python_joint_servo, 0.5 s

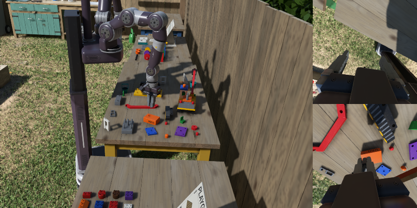R joints 39 55 24 113 0 -11 -84, 271 -358 900, -1 1 -100, 71 -70 -1, 15. L joints 66 23 29 102 0 26 -66, 209 514 1070, 0 0 -100, 0 -100 0, 94. Torso joints 883. Base. Camera -118 -1798 1677, 25 85 -46, 96 -26 4
right.servo_j([0.680, 0.957, 0.413, 1.973, -0.003, -0.193, -1.473])
right.gripper.move(0.015)
left.servo_j([1.145, 0.403, 0.506, 1.782, 0.001, 0.453, -1.146])
left.gripper.move(0.094)
torso.move(0.883)
base.move(0.000, 0.000, 0.000)

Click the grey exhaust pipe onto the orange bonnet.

right.servo_j([0.826, 1.019, 0.415, 1.919, 0.044, -0.205, -1.710])
right.gripper.move(0.000)
left.servo_j([1.145, 0.403, 0.506, 1.782, -0.001, 0.452, -1.144])
